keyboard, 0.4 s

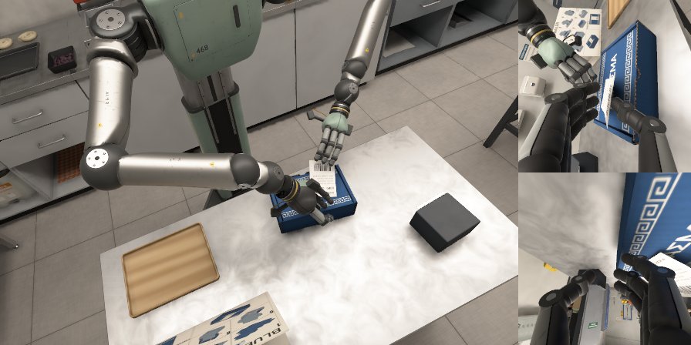R 100 751 418, 62 79 3, -23 14 96, 26, tips 0 -23 145, 23 33 150, 0 21 146, -23 21 146. L 115 739 589, -39 38 -84, -15 87 46, 16, tips 0 17 144, 23 -16 147, 0 -16 147, -23 -16 147. Base. Camera 867, -9 80 60, 99 11 0

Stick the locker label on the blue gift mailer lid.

R> a3 s4 k7 e3 j14 index 0 -6 -2 L> d79 r11 w24 k1 e6 j3 z6 thumb 0 5 0 index 0 -4 0 middle 0 -3 0 ring 0 -3 0
